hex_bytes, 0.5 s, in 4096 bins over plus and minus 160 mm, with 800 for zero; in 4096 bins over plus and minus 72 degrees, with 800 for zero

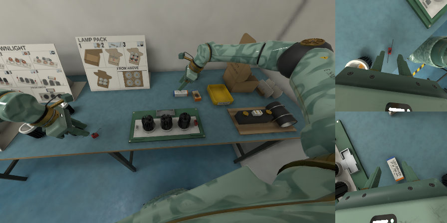R 76 411 515, -45 89 9, 17 -1 99, 58. L -350 417 227, 26 95 18, 60 -1 -80, 35. Base. Camera 498, 0 79 61, 100 0 0

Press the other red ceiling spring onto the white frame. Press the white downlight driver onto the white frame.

6948818718BF8106C77887F67FF7FB800800800AD6800800800
